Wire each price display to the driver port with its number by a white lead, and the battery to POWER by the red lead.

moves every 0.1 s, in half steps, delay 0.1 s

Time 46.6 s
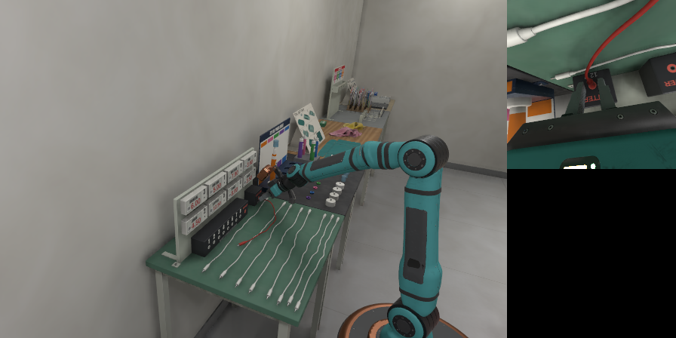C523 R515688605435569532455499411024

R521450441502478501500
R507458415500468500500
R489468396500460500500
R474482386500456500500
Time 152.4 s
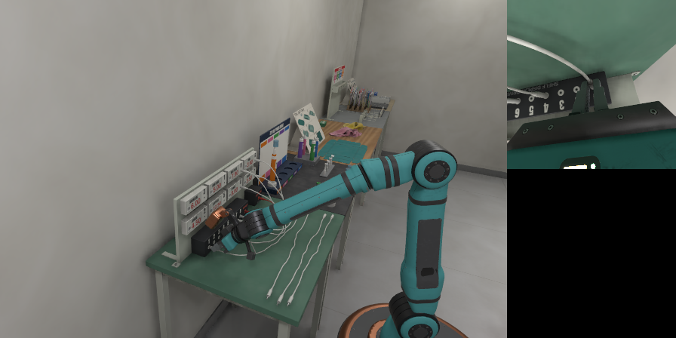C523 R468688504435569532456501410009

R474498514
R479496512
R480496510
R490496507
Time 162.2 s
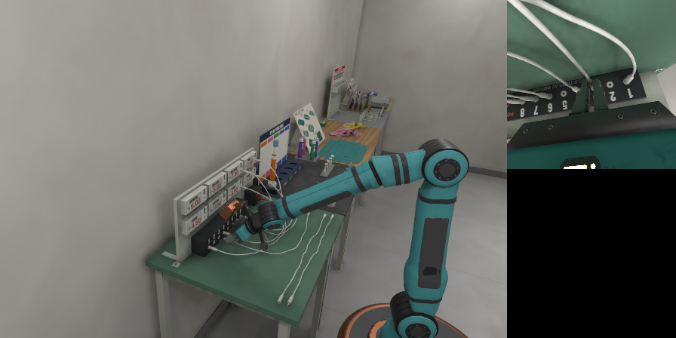C523 R480688518434568531457500410009

R491496505498504499500
R489498506
R489498504
R489498506
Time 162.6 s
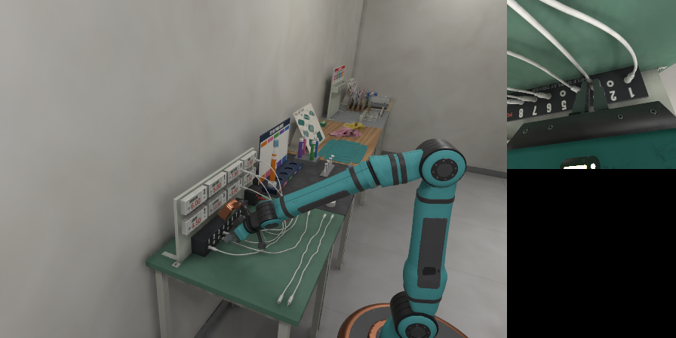C523 R478688519435569532456500410009

R485496508
R480498510
R474498512
R472498513
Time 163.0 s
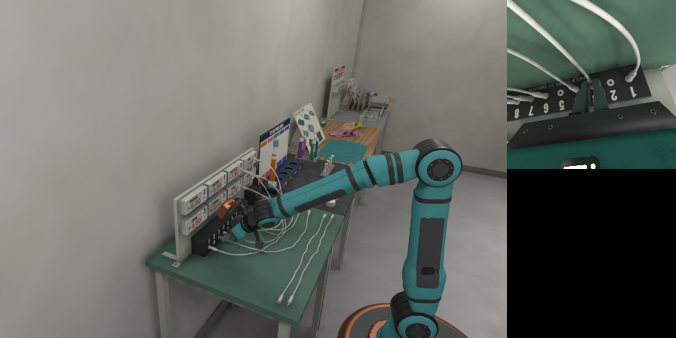C523 R476688520435569532456500410009

R471498515
R476498513501500503500
R480496510
R490496507
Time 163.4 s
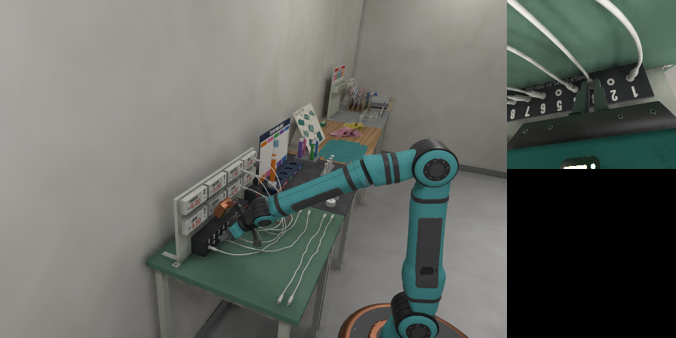C523 R474688521437571532455500410009

R499496502
R502496501
hold
hold
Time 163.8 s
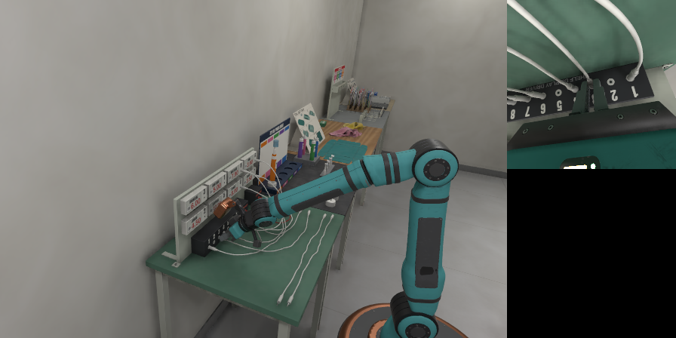C523 R474688521436570532456500410009

hold
R499496502501500503515
hold
hold
hold
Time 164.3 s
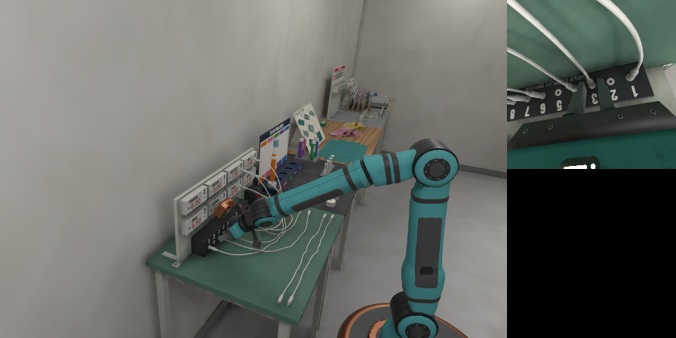C523 R474688521435569532456500410024

R511488496499498497500
R523476489499492493500
R540460481496484489500
R551448471493476486500
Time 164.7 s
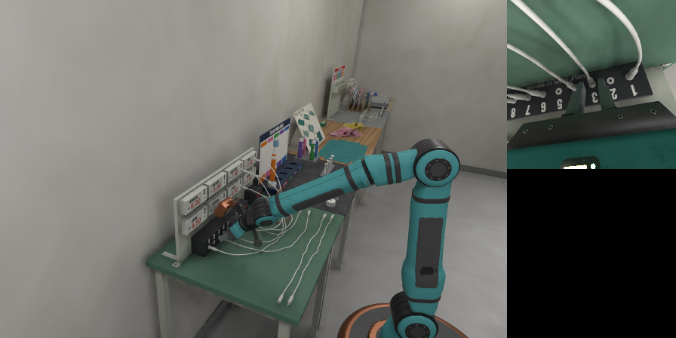C523 R476686520436571530458501409024

R560440462492470483500
R565440446493464481500
R568446435495458482500
R567456423496454485500
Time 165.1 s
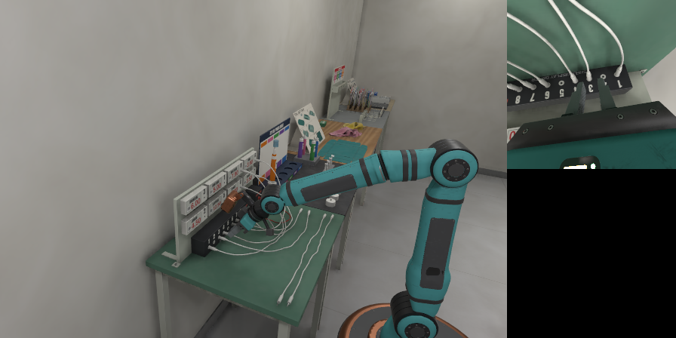C523 R486677513439578516475500403024

R563468417499454488500
R559478411500454491500
R558484408499452493500
R557488407498452495500
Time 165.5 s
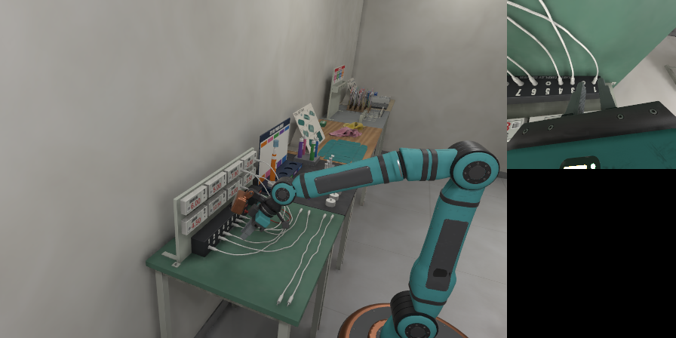C523 R497671499442582500501501400024

R557488407499452497500
R557488407499452497500
R559488406500452500500
R558488408499452502500
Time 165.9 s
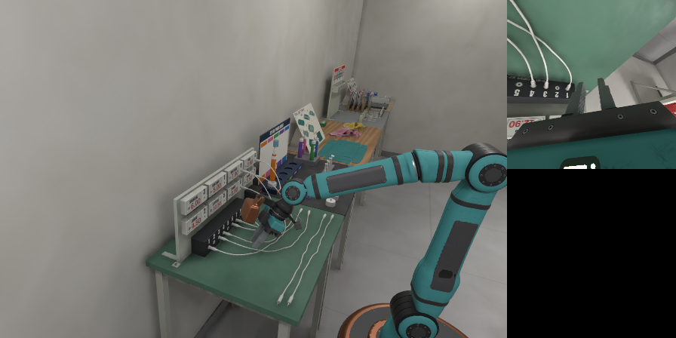C523 R506669483447583484530500404024

R558486408496452503500
R558488408496452505500
R557490410495454506500
R556494413495454506500
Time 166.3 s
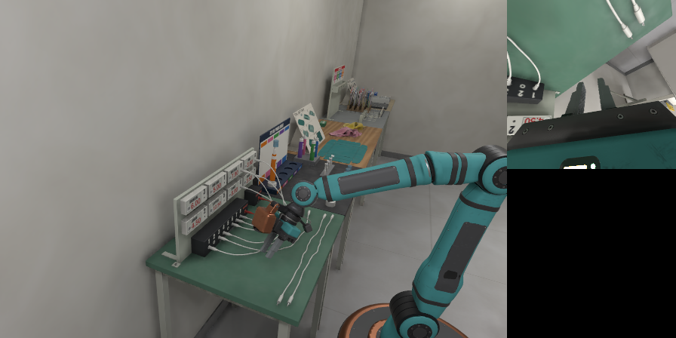C523 R516667467451581468555500417024

R552502423493454506500
R544516434490454507500
R532532451488456507500
R521546468487460509500
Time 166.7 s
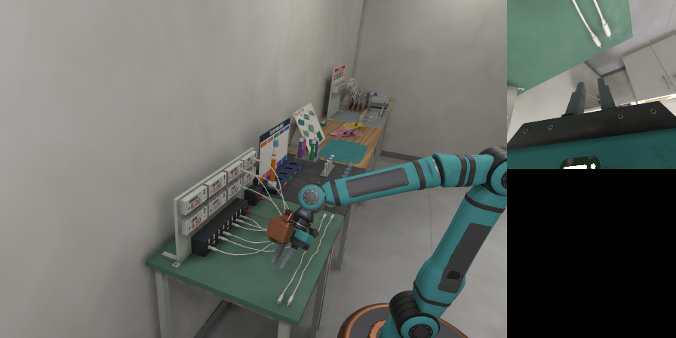C523 R524668454458578453576500434024

R514558484485466508500
R508560493485470508500
R505558498488476507500
R503554499491482505500
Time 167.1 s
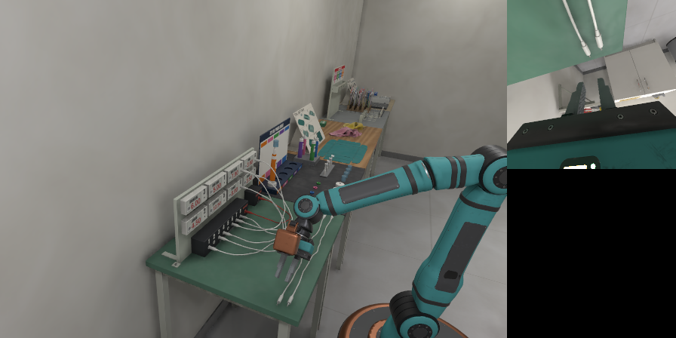C523 R526678451465571439587500451024

R503544499495488502500
R503526499
hold
hold
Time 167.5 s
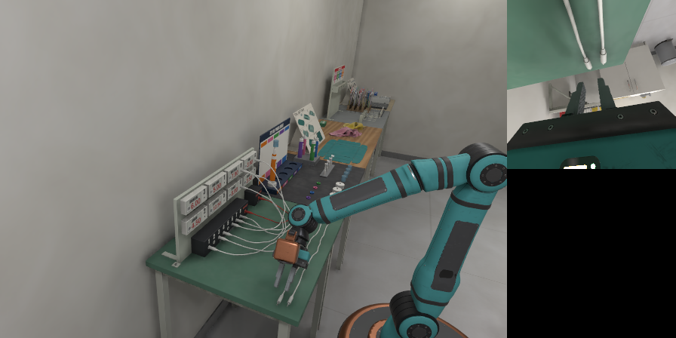C523 R526685450469568434590500457024

hold
R502514501500500500497
R501528503
R501538503
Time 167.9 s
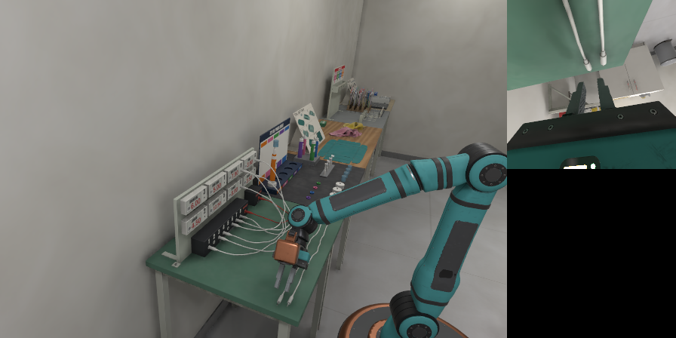C523 R526686451469568434590500457021

R501538503
R502532501
R503526499
R503516499
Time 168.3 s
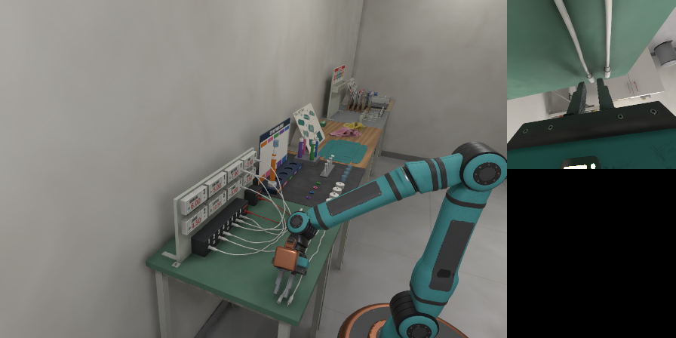C523 R526693451469568434590500457021

hold
hold
R502500501500500500479
hold
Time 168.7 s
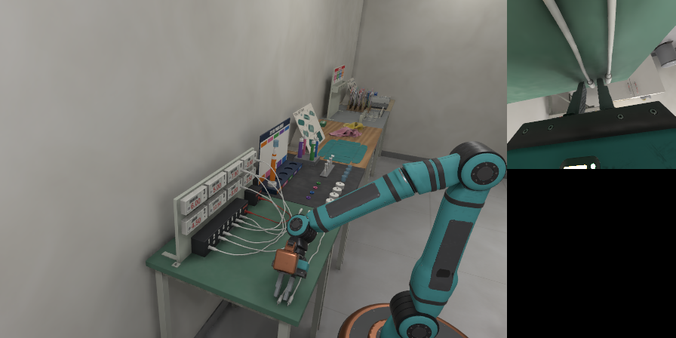C523 R526694451469568434590500457021

hold
hold
R503496499
R508480497504506497500
